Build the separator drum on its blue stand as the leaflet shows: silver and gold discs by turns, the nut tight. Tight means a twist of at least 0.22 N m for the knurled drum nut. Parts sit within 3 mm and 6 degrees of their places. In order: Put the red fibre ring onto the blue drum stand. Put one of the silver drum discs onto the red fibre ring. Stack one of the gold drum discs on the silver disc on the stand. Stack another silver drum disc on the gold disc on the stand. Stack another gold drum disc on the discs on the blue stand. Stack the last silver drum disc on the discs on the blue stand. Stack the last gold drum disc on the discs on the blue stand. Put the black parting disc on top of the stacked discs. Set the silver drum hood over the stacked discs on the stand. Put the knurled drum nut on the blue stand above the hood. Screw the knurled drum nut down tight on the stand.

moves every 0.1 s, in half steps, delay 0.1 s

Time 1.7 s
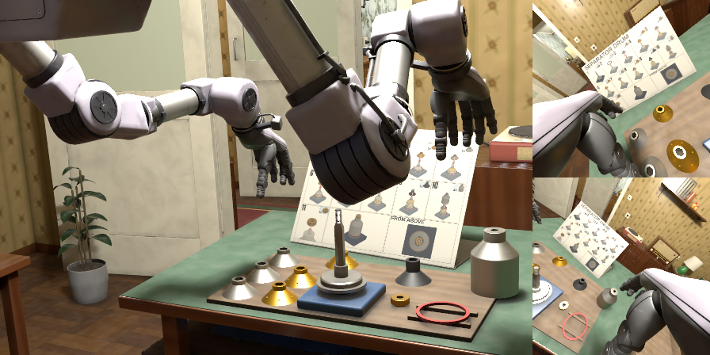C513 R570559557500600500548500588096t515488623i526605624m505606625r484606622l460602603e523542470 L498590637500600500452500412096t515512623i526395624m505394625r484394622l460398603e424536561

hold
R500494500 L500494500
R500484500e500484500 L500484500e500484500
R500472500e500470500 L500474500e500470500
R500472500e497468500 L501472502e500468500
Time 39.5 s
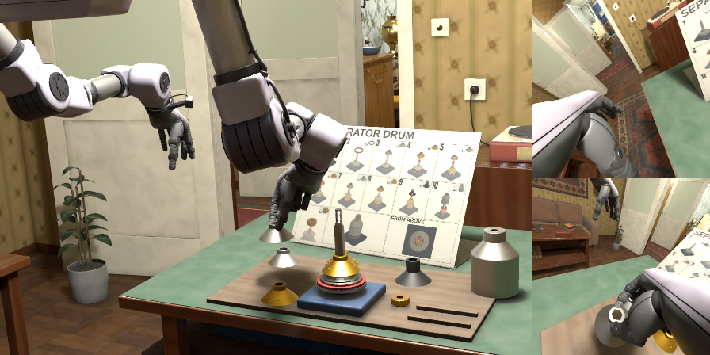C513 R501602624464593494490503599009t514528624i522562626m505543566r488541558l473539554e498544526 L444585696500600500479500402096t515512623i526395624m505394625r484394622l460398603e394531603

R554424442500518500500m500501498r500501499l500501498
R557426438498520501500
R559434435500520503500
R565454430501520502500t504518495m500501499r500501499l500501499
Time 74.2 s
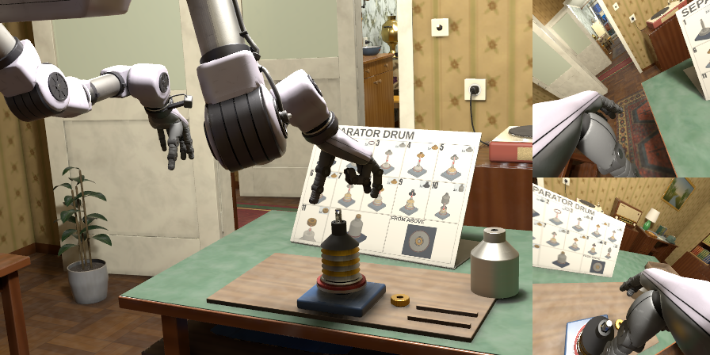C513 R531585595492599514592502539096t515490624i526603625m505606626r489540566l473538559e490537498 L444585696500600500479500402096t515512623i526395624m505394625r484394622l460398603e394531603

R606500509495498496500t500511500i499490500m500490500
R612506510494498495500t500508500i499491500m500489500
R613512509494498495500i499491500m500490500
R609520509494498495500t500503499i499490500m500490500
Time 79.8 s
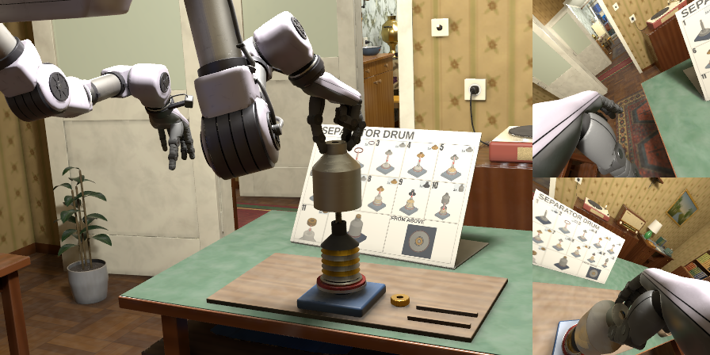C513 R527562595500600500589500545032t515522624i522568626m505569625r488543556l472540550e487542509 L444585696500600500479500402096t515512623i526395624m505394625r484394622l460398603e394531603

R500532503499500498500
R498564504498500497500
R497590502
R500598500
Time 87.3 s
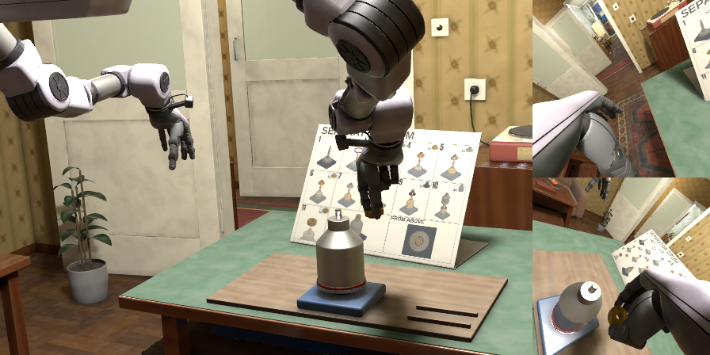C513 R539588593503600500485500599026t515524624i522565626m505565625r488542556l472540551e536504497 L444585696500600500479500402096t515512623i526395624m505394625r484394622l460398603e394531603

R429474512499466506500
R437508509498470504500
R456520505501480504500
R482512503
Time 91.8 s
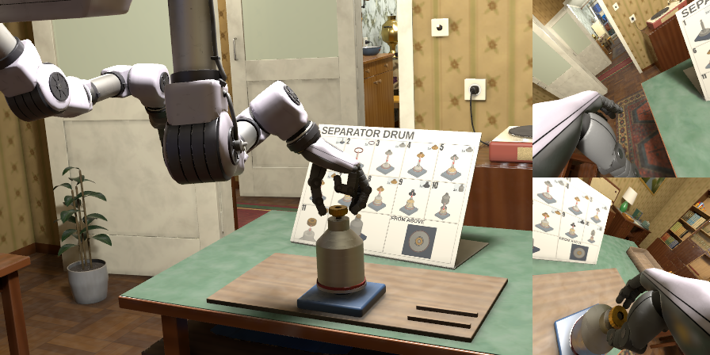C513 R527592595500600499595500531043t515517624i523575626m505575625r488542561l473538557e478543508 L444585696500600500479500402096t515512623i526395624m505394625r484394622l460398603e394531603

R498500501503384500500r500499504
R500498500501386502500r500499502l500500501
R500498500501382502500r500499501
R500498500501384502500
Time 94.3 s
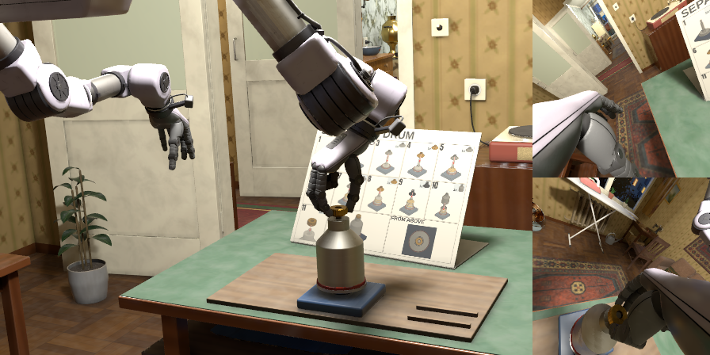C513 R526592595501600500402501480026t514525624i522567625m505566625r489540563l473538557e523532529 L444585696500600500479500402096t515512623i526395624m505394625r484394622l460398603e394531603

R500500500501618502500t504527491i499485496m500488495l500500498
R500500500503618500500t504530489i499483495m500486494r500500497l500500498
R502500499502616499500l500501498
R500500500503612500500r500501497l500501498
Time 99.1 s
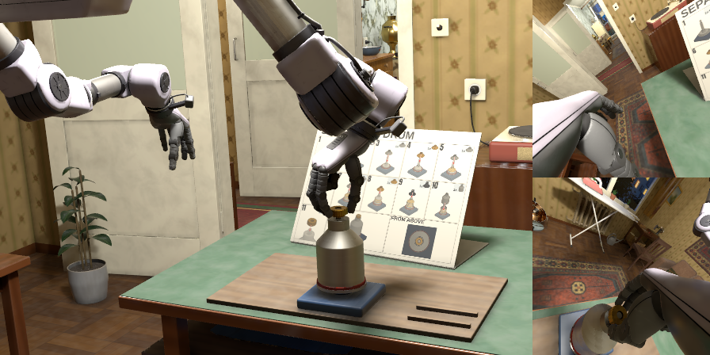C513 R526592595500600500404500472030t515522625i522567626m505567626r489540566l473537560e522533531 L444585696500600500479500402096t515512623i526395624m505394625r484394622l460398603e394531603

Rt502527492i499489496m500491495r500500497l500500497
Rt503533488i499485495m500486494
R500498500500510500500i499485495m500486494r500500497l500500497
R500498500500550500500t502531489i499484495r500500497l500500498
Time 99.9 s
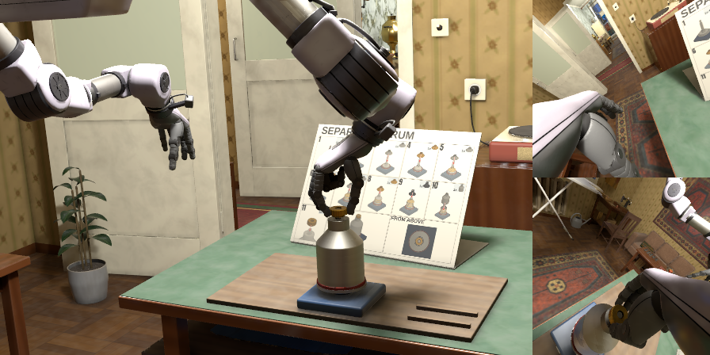C513 R526592595501600499403501523026t514526624i522566625m505566625r489540560l473537555e530524518 L444585696500600500479500402096t515512623i526395624m505394625r484394622l460398603e394531603

R501500502502616499500
R501500502502612499500
R501500502504608499500r500501499l500501499
R501500502503608498500
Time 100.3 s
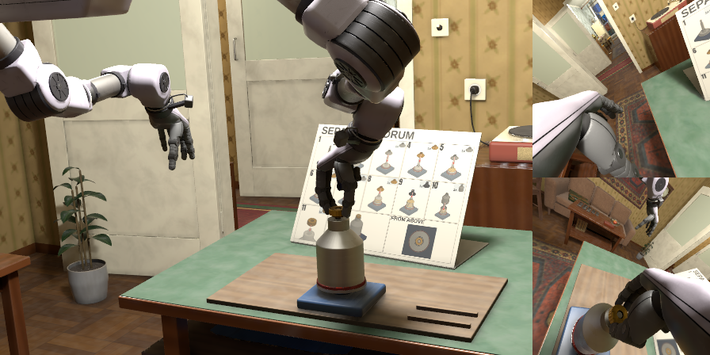C513 R526592595500600498451502587026t514526624i522566625m505566625r488541557l473538553e531514501 L444585696500600500479500402096t515512623i526395624m505394625r484394622l460398603e394531603

R501500502502610499500
R502500503500614497500r500502499l500501499
R502500503500618497500
R501500502499616496500
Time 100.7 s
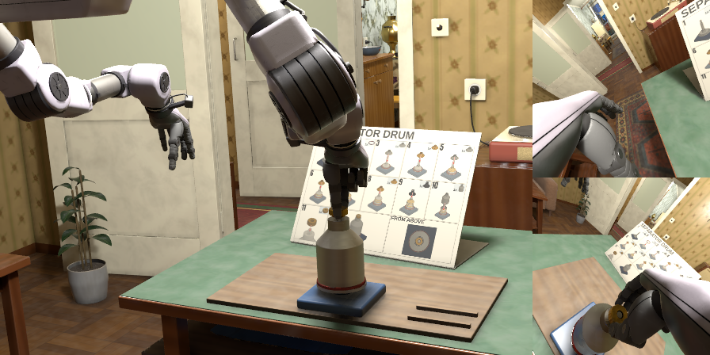C513 R526592595499600499536501593026t514526624i522566625m505566625r488543556l472540551e500532495 L444585696500600500479500402096t515512623i526395624m505394625r484394622l460398603e394531603

R503500500499616496500
R503500500498618497500
R503500500499618498500
R503500500499616498500
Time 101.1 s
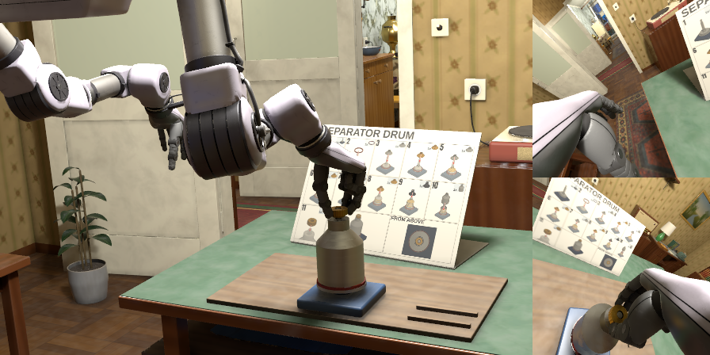C513 R527592595499600500593501537026t514525624i522566625m505566625r488543555l472540551e476544511 L444585696500600500479500402096t515512623i526395624m505394625r484394622l460398603e394531603

R503500500498618497500
R502498499496618498500
R502498499497612500500t504527491i499487496m500488495
R502498499497580500500t502512497i500495498m500495498
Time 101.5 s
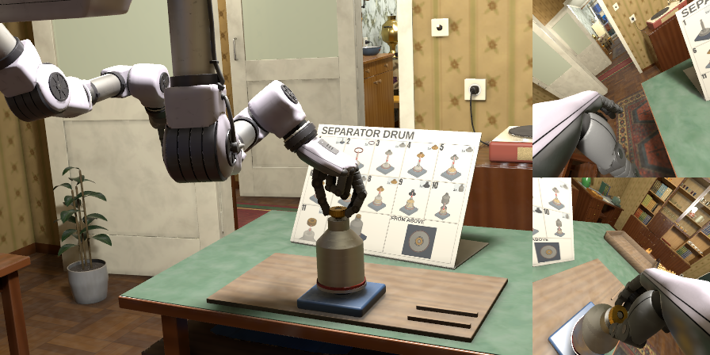C513 R527592595500600501594501465026t514525624i522566625m505566625r488543555l472540551e472548528 L444585696500600500479500402096t515512623i526395624m505394625r484394622l460398603e394531603

R502498499497540500500t501500500i500501500m500499500
Rt501499500m500501500
R500500500498498501500i500501500
R500500500498462501500t501500500i500501500
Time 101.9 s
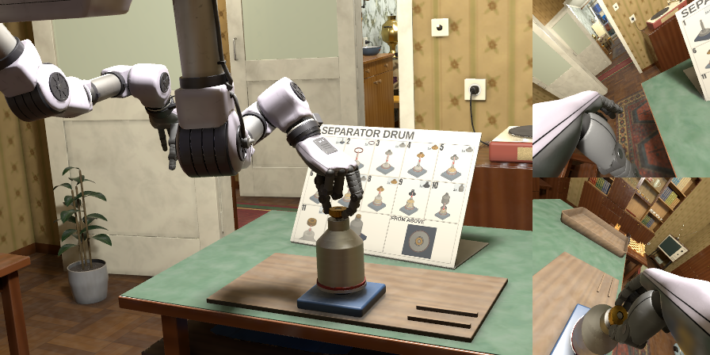C513 R527592595500600501576500434030t514522625i522567625m505568626r488543555l472540551e475548537 L444585696500600500479500402096t515512623i526395624m505394625r484394622l460398603e394531603

R500500500498418501500t500499500i500502500m500502500
R498500497500390500500t500495499i501505500m500506499r500499502l500499502
R499500498502386499500t500495499i501506500m500506500r500499505l500499504
R500500500502386499500t501497500r500499505l500499504
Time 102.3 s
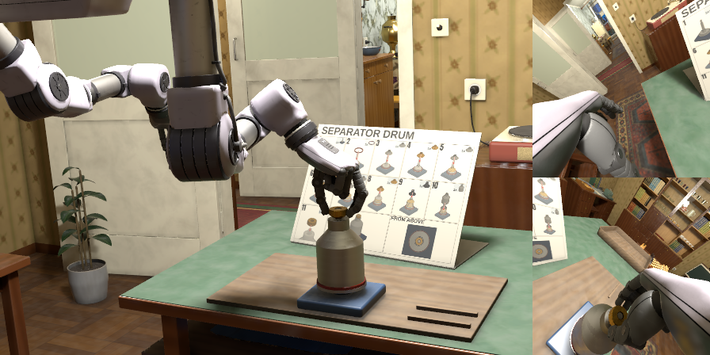C513 R527592595499600500597501477034t514521624i523570625m505570625r488543556l472540552e473548525 L444585696500600500479500402096t515512623i526395624m505394625r484394622l460398603e394531603

R498500501502384499500t501500500r500499505l500499505
R499498498502384499500i500501500r500499505l500499504
R499498498501382502500t500501500r500499504l500499503
R500498500501386502500r500499503
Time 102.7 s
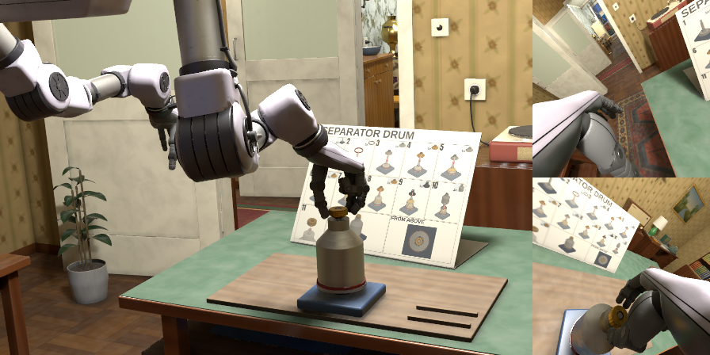C513 R527593595500600499583500556041t515518624i523574625m505574625r489541563l473538558e481541504 L444585696500600500479500402096t515512623i526395624m505394625r484394622l460398603e394531603

R498498501501384502500l500500501
R497498500501384502500
R499498498502388503500
R502500499502390503500
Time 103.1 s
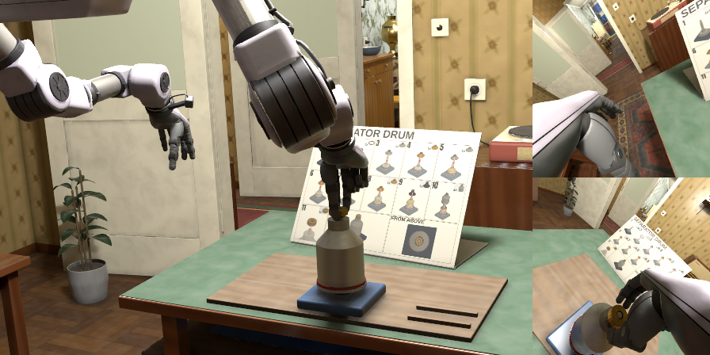C513 R526592595501600499517501598041t515519624i523574625m505574625r489540566l473538559e509527494 L444585696500600500479500402096t515512623i526395624m505394625r484394622l460398603e394531603

R502500499500394503500
R500498500498392501500
R500498500500388503500
R500496500500382503500
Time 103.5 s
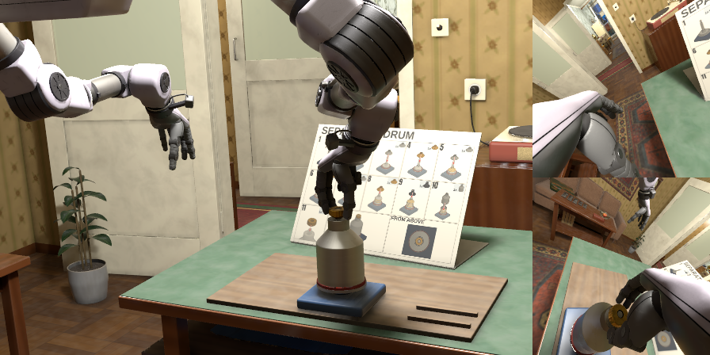C513 R526593595502600499444502583041t515519624i523574625m505574625r489540566l473538559e531515502 L444585696500600500479500402096t515512623i526395624m505394625r484394622l460398603e394531603

R498496501500384503500
R498498501498384504500
R498498501497382502500
R498498501497408502500t500503500i500497500m500496500
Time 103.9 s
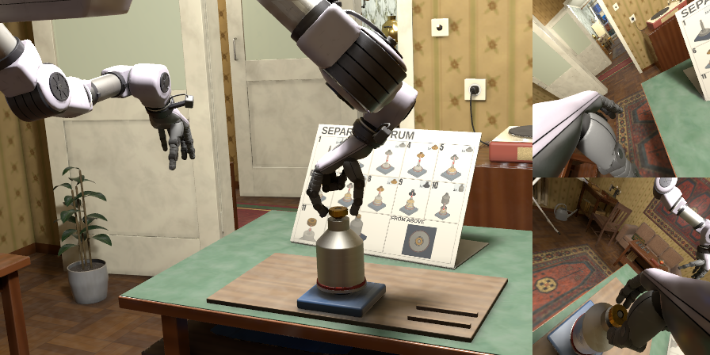C513 R527592595500600501400500505041t515519624i523574625m505574625r489540566l473538559e526529525 L444585696500600500479500402096t515512623i526395624m505394625r484394622l460398603e394531603

R498498501497448500500t500504500i500496500m500495500
R500500497497482500500t500504500i500496500m500495500
Rt500504500i500496500m500495500
R500500500t500503500i500496500m500495500
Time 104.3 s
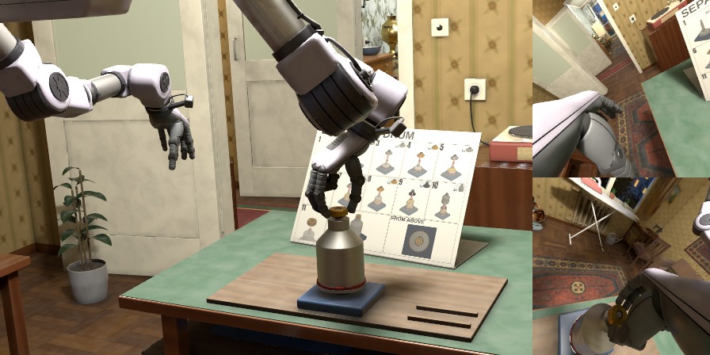C513 R526592595500600500404500472032t515523624i523570625m505569625r489540566l473538559e522533531 L444585696500600500479500402096t515512623i526395624m505394625r484394622l460398603e394531603

Rt500499500i500496500m500495500
R500500500500498500500i500495500m500500499
Rt500507499i500498499m500496498
Rt501519496i499493498m500491497r500500498l500500498
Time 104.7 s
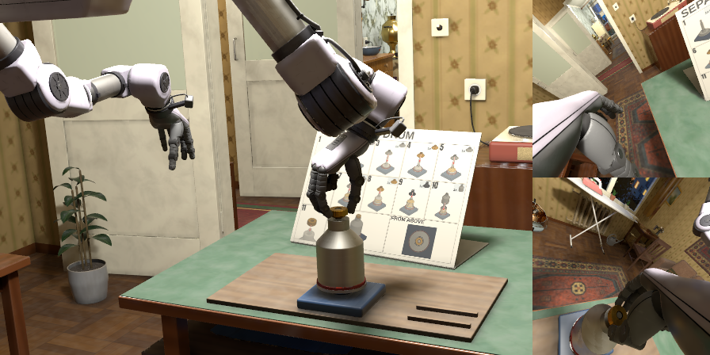C513 R526592595500600500404500472030t515522624i522567625m505566626r489540566l473538559e522533531 L444585696500600500479500402096t515512623i526395624m505394625r484394622l460398603e394531603

R503500500499526498500t502523494i499490497m500489496r500500497
R500500500499570498500t502521494r500500497l500500497
R500500500500602500500t502521494i499488497m500488496r500500497
R500500500501612502500t502524493i499487496m500487495r500500497l500500498
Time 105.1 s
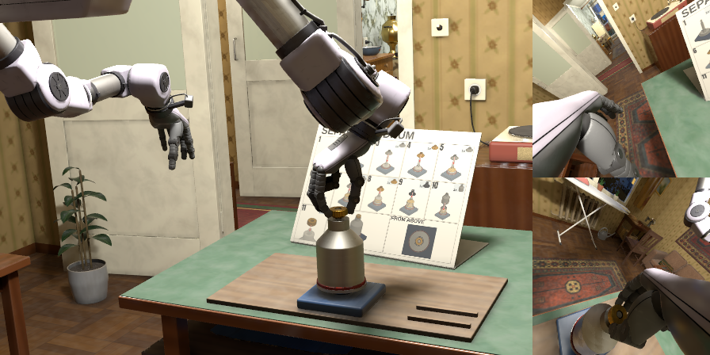C513 R526592595501600499400501493026t515525624i522567625m505565625r489540563l473538557e525530526 L444585696500600500479500402096t515512623i526395624m505394625r484394622l460398603e394531603

R500500500503618500500t503527491i499486495m500485494r500500497l500500498
R500502500502618499500t504530489i499484495m500484493r500501497l500500498
R502502499502614499500i499485495r500501497l500501498
R500500500503608500500l500501498
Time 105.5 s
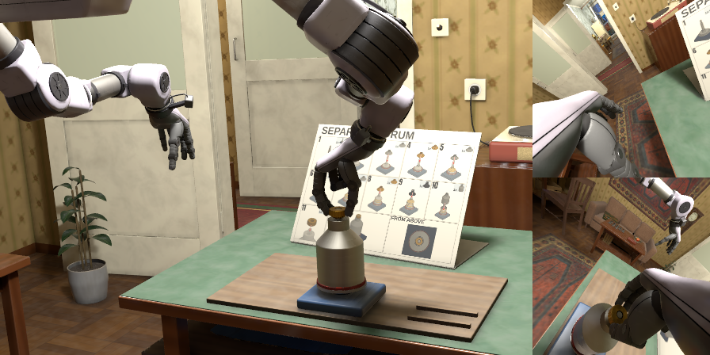C513 R526593595501600498434502575025t514526624i522566625m505565625r488541559l473538554e532514503 L444585696500600500479500402096t515512623i526395624m505394625r484394622l460398603e394531603

R500500500504608499500r500501498l500501498
R500500500503608498500
R500500503502612499500
R501500502502614499500r500501499l500501499
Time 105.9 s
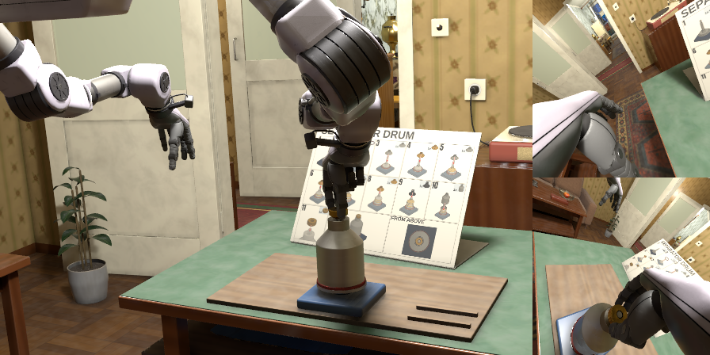C513 R526592595500600499495501600025t515526624i522566625m505565625r488542556l473539552e519521494 L444585696500600500479500402096t515512623i526395624m505394625r484394622l460398603e394531603

R501500502500618497500
R501500502500618497500
R501500502499618498500
R501500502499616498500
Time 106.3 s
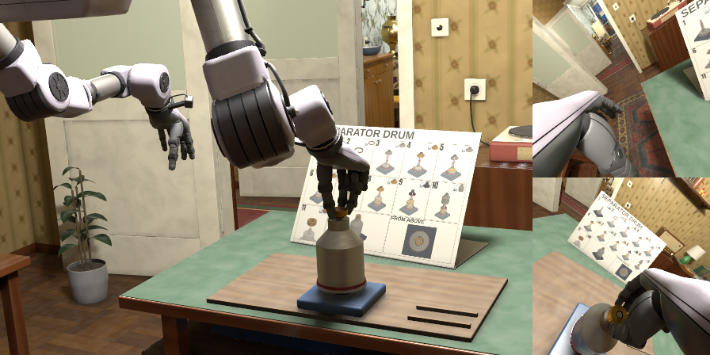C513 R527593595499600500576501564025t515525624i522566625m505565625r488543555l472540551e483541503 L444585696500600500479500402096t515512623i526395624m505394625r484394622l460398603e394531603

R501500502498616497500
R500500500498618497500
R500500500499616498500
R500500500499618498500
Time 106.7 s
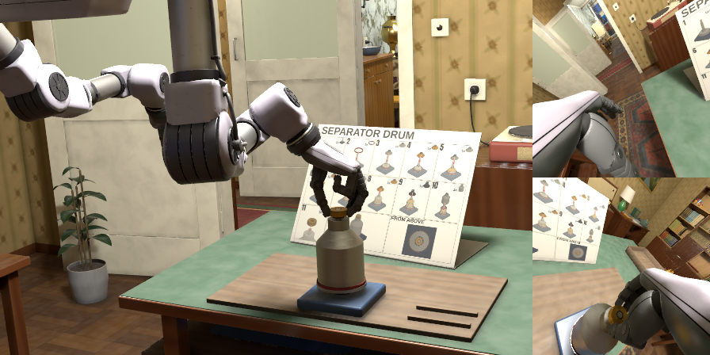C513 R527593595500600501599500488025t514525624i522566625m505565625r488543555l472540551e472547524 L444585696500600500479500402096t515512623i526395624m505394625r484394622l460398603e394531603

R500500500497606500500t503520494i499491497m500490496
R501498502497564500500t501505499i500498499m500498499
Rt500499500i500501500m500501500
hold
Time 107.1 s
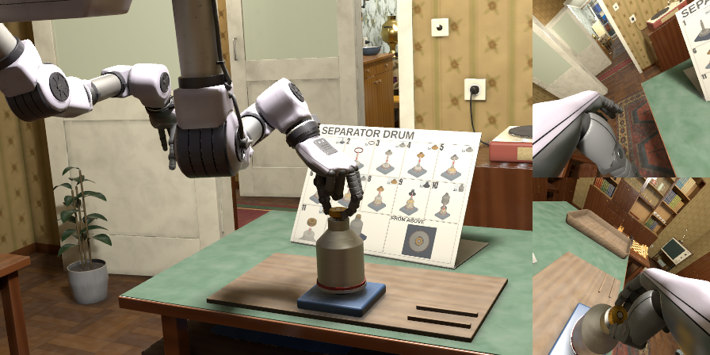C513 R527593595500600500576500435027t513524624i522566625m505566625r488543555l472540551e475548537 L444585696500600500479500402096t515512623i526395624m505394625r484394622l460398603e394531603

R500500500498486501500t501500500i500501500
R500500500500444500500t501500500i500501500m500501500
R500500500500406500500t501497500i500503500m500503500
R499500498500386500500t501494500i501507501m500508500r500498504l500499503
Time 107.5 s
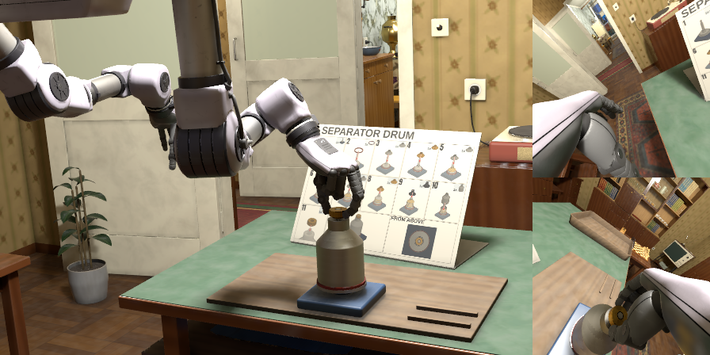C513 R527593595500600500585500447030t514522624i522568625m505568625r488543555l472540551e474548533 L444585696500600500479500402096t515512623i526395624m505394625r484394622l460398603e394531603

R500500500500386500500t501495500m500507500r500497506l500499504
R500500500502382499500t500499500i500503500m500504500r500498507l500499505
R500500500503382500500t500501500r500499506l500499505
R499498498503382500500r500500504
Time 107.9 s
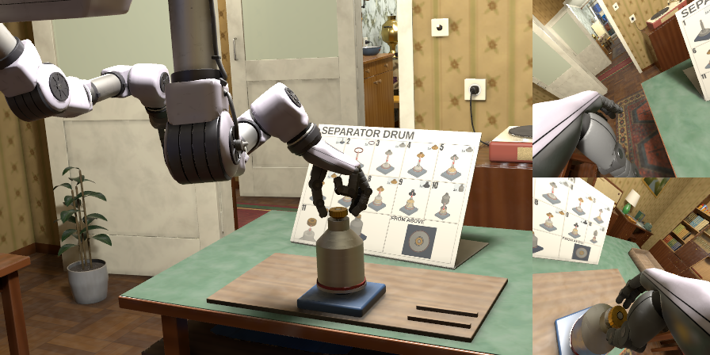C513 R527593596500600499594500535042t515518624i523574625m505575625r489540562l473539556e479543507 L444585696500600500479500402096t515512623i526395624m505394625r484394622l460398603e394531603

R500498500503386500500t500501500l500499502
R497498500501384502500r500500501
R499498498501384502500r500500501l500500501
R500498500501386502500
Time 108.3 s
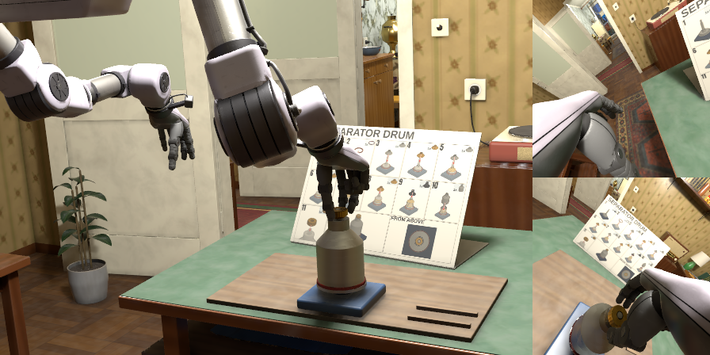C513 R526593595501600499538501593040t515519624i523574625m505575625r489540565l473537559e505529494 L444585696500600500479500402096t515512623i526395624m505394625r484394622l460398603e394531603

R500500500500390503500
R500500500500392503500
R500498500500394503500
R502498499500392503500
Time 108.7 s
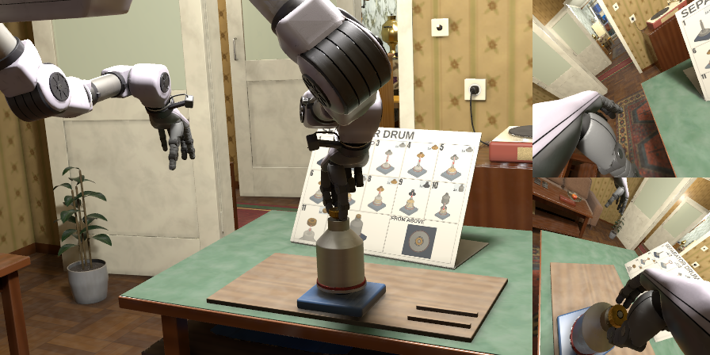C513 R526593595502600499471501596040t515519624i523574625m505575625r489540566l473538560e525518497 L444585696500600500479500402096t515512623i526395624m505394625r484394622l460398603e394531603

R500496500500388503500
R498496501499384506500
R497498500498380504500
R498498501498382504500
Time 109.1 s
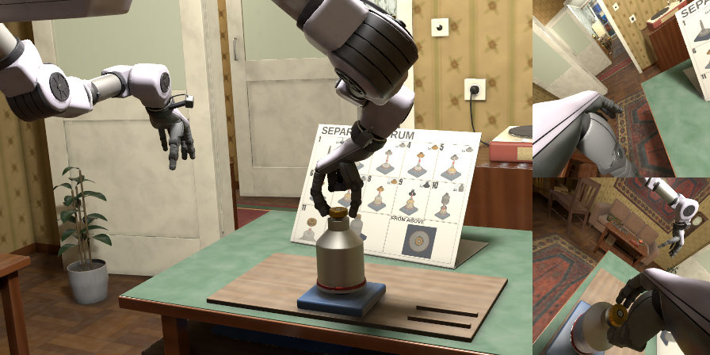C513 R527593595502600500412501547040t515519624i523574625m505575625r489540566l473538560e532519512 L444585696500600500479500402096t515512623i526395624m505394625r484394622l460398603e394531603

R500498500498388501500t500501500i500499500m500498500
R498498501498422501500t500505500i500496500m500495500
R499498498497464500500m500495500
R500500497496488498500t500504500i500496500m500495500
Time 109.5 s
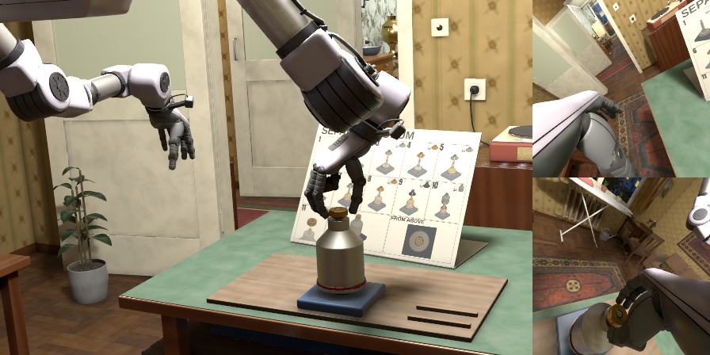C513 R526593595500600502403500477037t515521624i523572625m505573625r489540566l473538560e523532530 L444585696500600500479500402096t515512623i526395624m505394625r484394622l460398603e394531603

Rt500504500i500496500m500495500
Rt500501500i500496500m500495500
Rt500499500i500501500m500494500
Rt500506499i500498500m500497499
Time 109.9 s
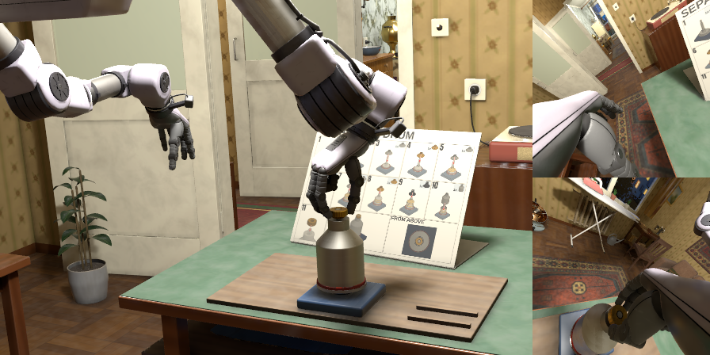C513 R526593595500600500404500472030t515523624i522568625m505566626r489540566l473538560e521533531 L444585696500600500479500402096t515512623i526395624m505394625r484394622l460398603e394531603

Rt502519495i499493498m500493496r500500498l500500498
R503500500500504500500t502522494i499491498m500492496r500500497
R500500500500540500500i499491497m500491496r500500497l500500497
R500500500500584500500t502521494i499490497m500490496r500500497
R500500500500610500500t502524493i499488497m500489496r500500497l500500498
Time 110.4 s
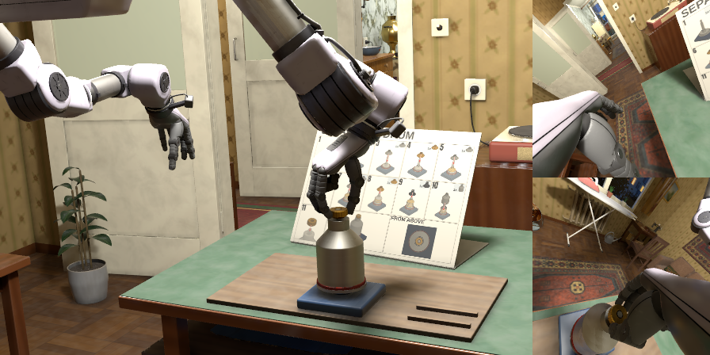C513 R526593595501600500400501491026t515525624i522567625m505566625r489540563l473538557e526528524 L444585696500600500479500402096t515512623i526395624m505394625r484394622l460398603e394531603

R500500500501616502500t503527491i499487497m500487495r500500497l500500498
R500500500503616500500t504529490i499486496m500486494r500500497l500500498
R500500500502616499500r500501497l500501498
R498500501502612499500i499485495l500501498
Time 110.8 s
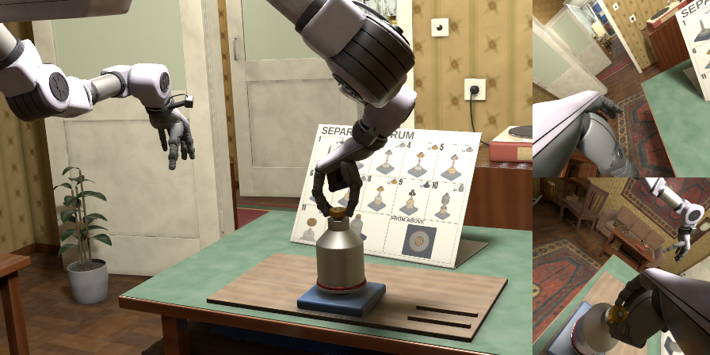C513 R527593595501600498419501558025t515526624i522567625m505566625r489540559l473538555e533517509 L444585696500600500479500402096t515512623i526395624m505394625r484394622l460398603e394531603

R500500503504608499500r500501498l500501498
R500500503504608499500
R500500503503610498500
R500500503502614499500i499486496r500501499l500501499
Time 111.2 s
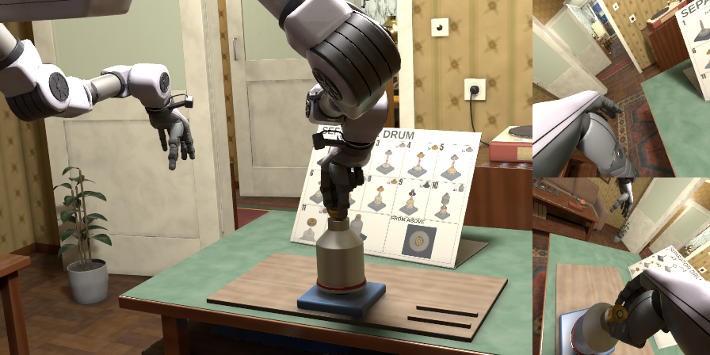C513 R527593595499600499483501598025t515526624i522567625m505565625r488542557l473539552e522519496 L444585696500600500479500402096t515512623i526395624m505394625r484394622l460398603e394531603

R501500502500616497500
R501500502500616497500
R501500502500616497500
R501500502500616497500
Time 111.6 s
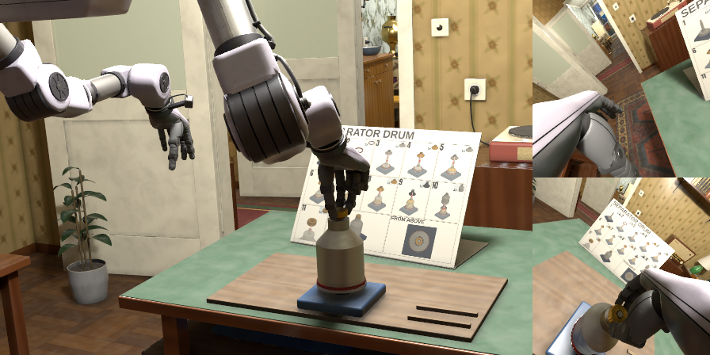C513 R527593595499600500567501574025t515526624i522567625m505565625r488543556l472540551e487539500 L444585696500600500479500402096t515512623i526395624m505394625r484394622l460398603e394531603

R501500502498618497500
R503500500498618497500
R503500500499618498500
R503500500499618498500
